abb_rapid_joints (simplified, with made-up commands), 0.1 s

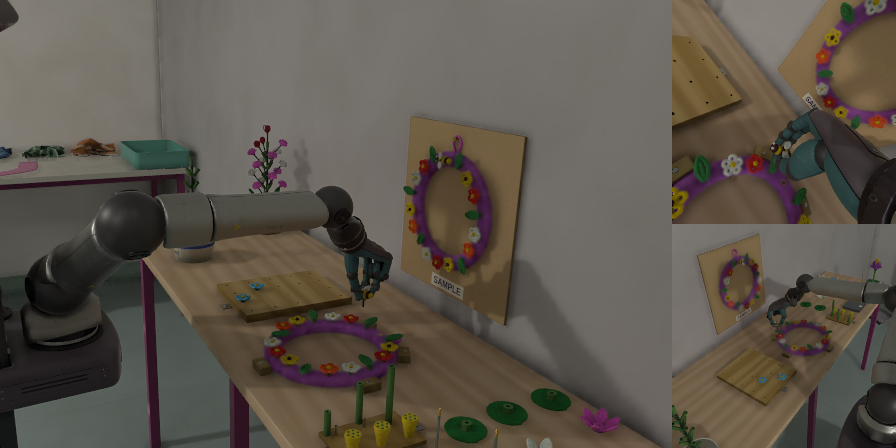R joints 78 59 83 82 -44 50 -22, 591 -228 90, 6 2 -100, 95 32 6, 12, tips 15 34 124, 23 59 126, 6 61 126, -10 43 56, -22 42 51. Torso joints 467. Base. Camera -92 -1206 557, 51 82 -26, 85 -52 3
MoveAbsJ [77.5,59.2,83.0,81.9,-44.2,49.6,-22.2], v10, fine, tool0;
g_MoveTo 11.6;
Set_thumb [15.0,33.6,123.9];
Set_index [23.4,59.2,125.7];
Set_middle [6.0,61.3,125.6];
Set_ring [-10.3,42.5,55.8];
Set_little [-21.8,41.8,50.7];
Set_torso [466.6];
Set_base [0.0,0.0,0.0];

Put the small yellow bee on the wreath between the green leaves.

MoveAbsJ [78.2,52.0,74.0,84.7,-47.4,39.2,-4.4], v400, fine, tool0;
g_MoveTo 0.0;
Set_thumb [16.3,48.6,118.9];
Set_index [22.0,50.6,122.8];
Set_middle [5.6,52.1,121.9];
Set_ring [-10.0,42.0,56.0];
Set_little [-21.4,41.8,50.6];
Set_base [-0.2,0.1,0.0];
